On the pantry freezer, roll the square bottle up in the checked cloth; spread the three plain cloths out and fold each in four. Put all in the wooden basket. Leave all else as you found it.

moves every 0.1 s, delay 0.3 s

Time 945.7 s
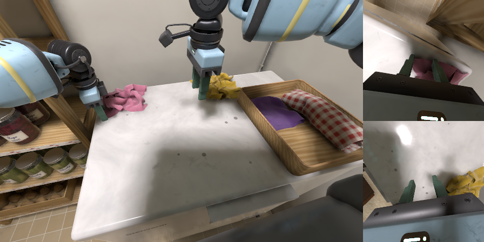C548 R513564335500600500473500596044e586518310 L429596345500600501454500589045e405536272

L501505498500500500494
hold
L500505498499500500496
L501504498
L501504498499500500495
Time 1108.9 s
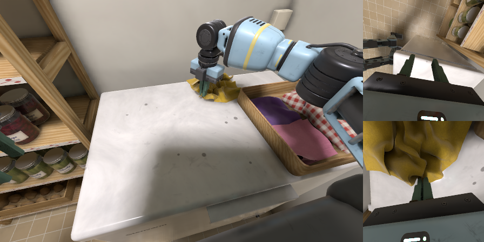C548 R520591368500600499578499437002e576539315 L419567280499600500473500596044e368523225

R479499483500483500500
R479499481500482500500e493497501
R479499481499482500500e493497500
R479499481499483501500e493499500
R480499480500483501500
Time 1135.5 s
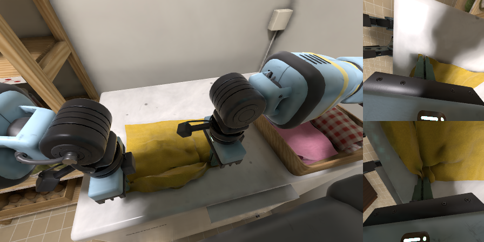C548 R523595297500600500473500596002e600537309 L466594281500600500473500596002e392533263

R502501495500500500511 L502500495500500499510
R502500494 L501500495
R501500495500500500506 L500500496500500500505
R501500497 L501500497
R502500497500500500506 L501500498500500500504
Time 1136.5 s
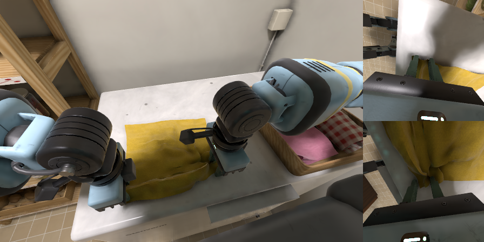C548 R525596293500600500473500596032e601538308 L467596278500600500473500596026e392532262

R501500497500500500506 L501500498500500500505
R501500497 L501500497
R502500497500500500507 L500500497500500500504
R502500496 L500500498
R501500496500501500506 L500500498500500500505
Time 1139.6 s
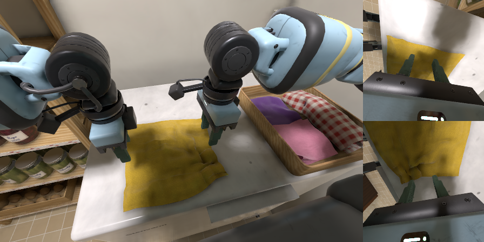C548 R519579308500600500473500596046e597530309 L467579297500600500474500597046e397525265

R499501515 L517501487
R498501519501500500497 L522501484501500500496
R499502519 L524501485
R499502518500500500497 L525501486500499500495
R499503517 L526501487
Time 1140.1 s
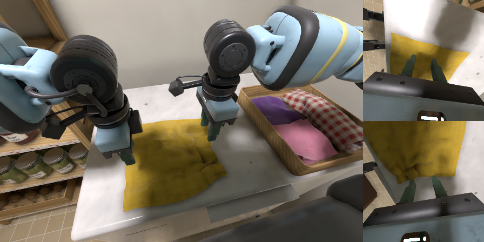C548 R519579312500600500473500596042e596530310 L471579294500600500474500596039e400524267

R499504516500500500497 L526502488500500500495
R500504514 L526503490
R500504512501500500500 L527503492500500499500
R500505510 L528504494
R500506508500500500496 L528505496500500500495e527499509
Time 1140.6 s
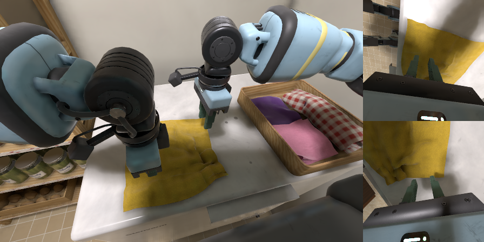C548 R518581322500600500473500596034e595531310 L485580286499600500473499596025e410523272

R500506507 L528506497e527499508
R499507506 L528506498e527500507
R499508505 L527508499
R500509505501500500495 L527509499500500499494
R500510505 L526511500
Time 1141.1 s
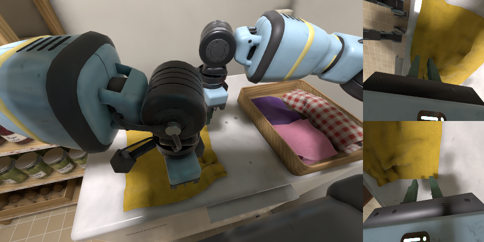C548 R518583327500600500473500596030e594533311 L500582284500600500473499596020e424523277

R500512504 L524513502
R500515503 L520516503
R500516502 L514517503
R499514501e501504500 L508515502
R499510500e500500500 L504511501
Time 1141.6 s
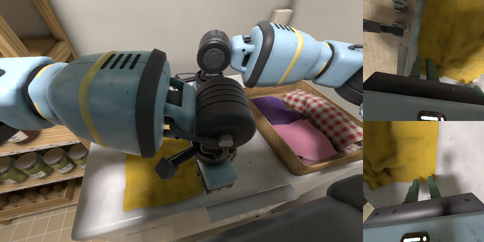C548 R517589330500600501473499596025e593536311 L515588284500600500473500596014e438526280

R499505500e500501500 L502506500
hold
hold
hold
L499501500
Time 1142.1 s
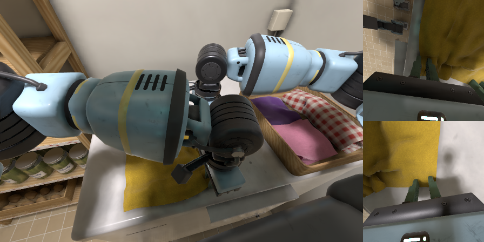C548 R517595330500600501473499596025e593538312 L519595285500600500473500596014e443530281

R501501500499500500500
R501502500 L500502500
R500503500
L500502500
R500502500 L500502500
R500503500 L500502500
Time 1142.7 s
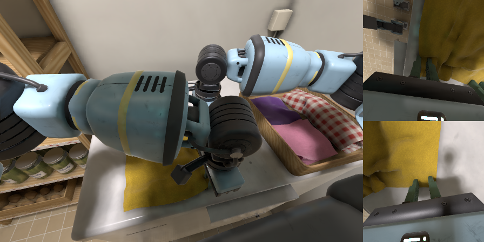C548 R517596330500600500473500596025e593539312 L519596285500600500473500596014e443530281

R500503500 L500502500
R500503502
R499503505 L500502500
R499503508
R500503509
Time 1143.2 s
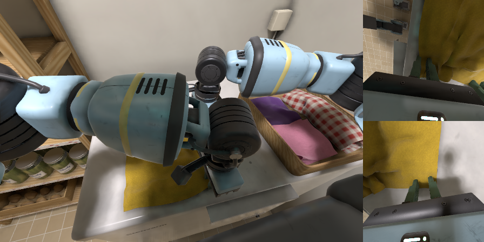C548 R517597331500600500473500596025e593539312 L519596285500600500473500596014e443531281

R500502509
R499502509
R499503509
R499503509
R499503508
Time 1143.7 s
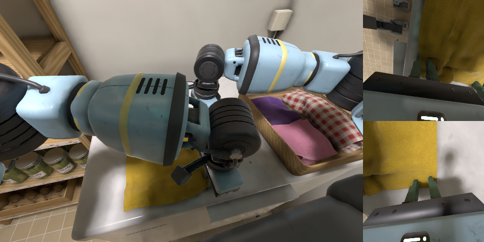C548 R517597334500600500473500596025e591539312 L519596285500600500473500596014e443531282

R499503508
R500503509
R500503509
R499503509
R499503509
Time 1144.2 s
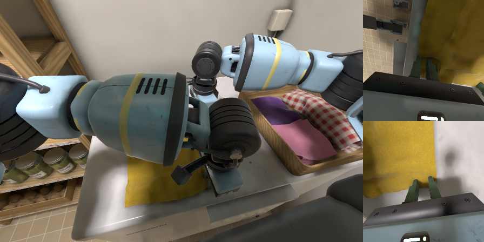C548 R516597338500600500473500596025e589540313 L519596285500600500473500596014e443531282

R500503507 L500501500
hold
L500502500
hold
hold
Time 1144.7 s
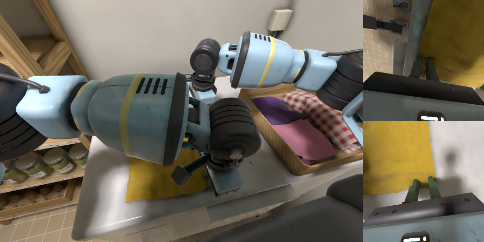C548 R515597343500600500473500596025e587540313 L519596285500600500473500596014e443531282

R500496500500501500500 L500495500499500501503
R500489500500501500505 L498487499499500501506
R500482499 L495479500
R501479497 L490475500500501500504
R501482494 L482479501
R501488491500500500504 L475485502500500500503
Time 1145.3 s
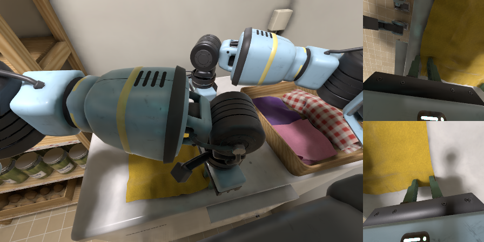C548 R515593343500600500474500596030e587539313 L518592285499600500473500596020e443529281

R501491490 L472489504
R501492489 L472491505500500500503
R502493489 L472492505
R502494489500500500504 L471493505500500500503
R502495488 L471494506
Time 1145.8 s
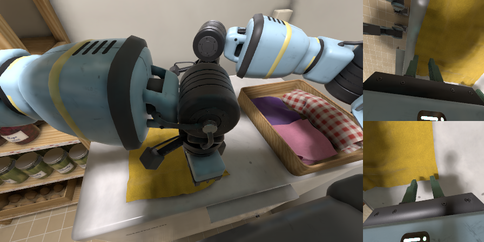C548 R516586339500600500474500596034e589535312 L507583286500600500474500596030e432524279

R501496487 L471495508499500501503
R501496486e505495498 L472497510
R502497486499500500504e505496498 L473499512500500500503
R502497486e505497498 L473500513
R502498485 L474501515500500500503
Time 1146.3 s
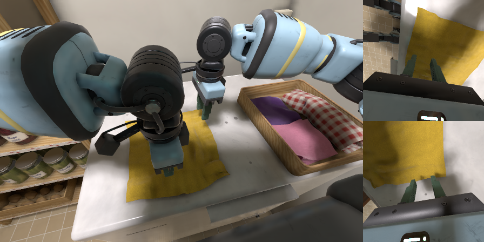C548 R517583332500600500474500596038e592534312 L491579289500600499474500597036e417524275

R502499485 L475501517
R502499485500500500504 L476501518500500501503
R501499486 L479502518
R501499487 L482503517
R501500490 L487502514e494498496
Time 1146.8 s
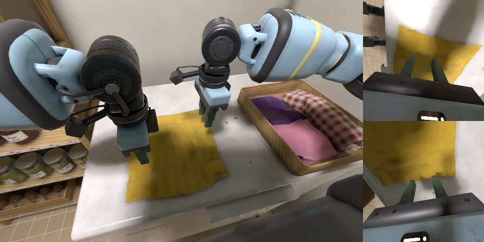C548 R518581325500600500474500596042e595533310 L478580296500600500474500597042e406525270

R501500493 L492501510e497499498
L496500505e498501499
Le500500500
hold
hold
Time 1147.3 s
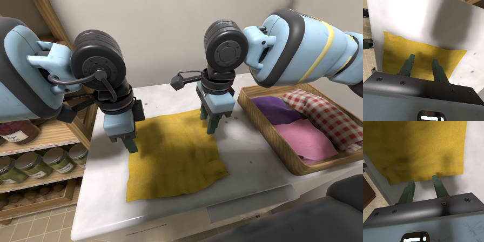C548 R519581318500600500474500596046e596532310 L469580304499600499474500597045e402526268

L500501500
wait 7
R500504499 L500504500
R500508499500501500500 L500508501
R501513499500502499500 L499513501500500499500
R501516499500502499500 L499516501500501499500
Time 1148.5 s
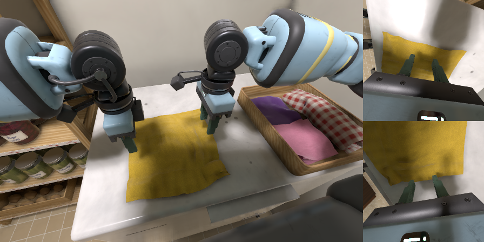C548 R519581318500600500474500596046e596532310 L469580304499600500474500597045e402526268

R501517499 L499517501
R501517498500502500500e500506500 L500516502500501500500
R501516498e499503500 L500515501
R501513499500501499500 L500514501500501500500
R501510499500501500500 L499511501
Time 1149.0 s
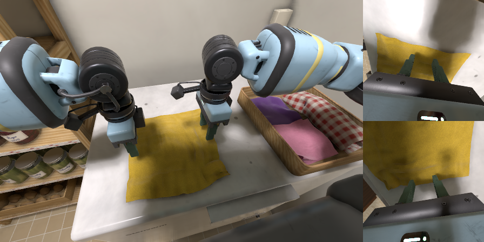C548 R519588318501600500476500597046e597536310 L468587305500600500475500597045e401530269

R500508500500501500500 L499507501500501499500
hold
L500501500500500500500
hold
hold
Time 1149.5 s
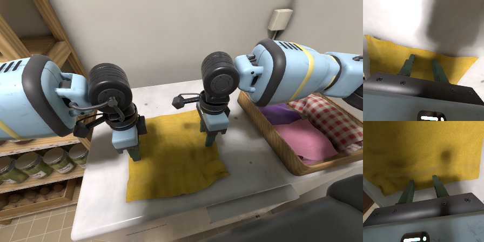C548 R520594317501600500478500598046e597538310 L468594306500600499476501597045e401534269

hold
R500502500 L500502500
R500504500 L500504500
R500504500 L500504500
R500504500 L500504500
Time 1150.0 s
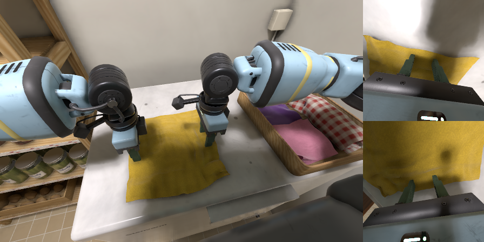C548 R520595317501600500478500598046e597538310 L468594306500600499476501597045e401534269

R500504500 L500504500
R500505500 L500504500
hold
hold
hold
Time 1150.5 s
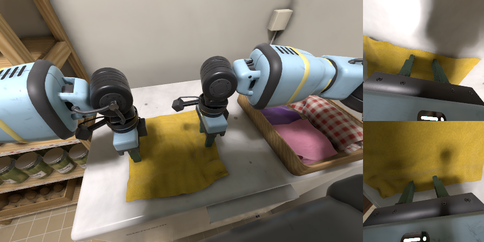C548 R520596317501600500478500598046e597539310 L468596306500600500476500597045e401535269

hold
R500504499
R500504499499500500495 L500504499499501500496
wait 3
R500504500499500500496 L500504500499500500495
hold
hold
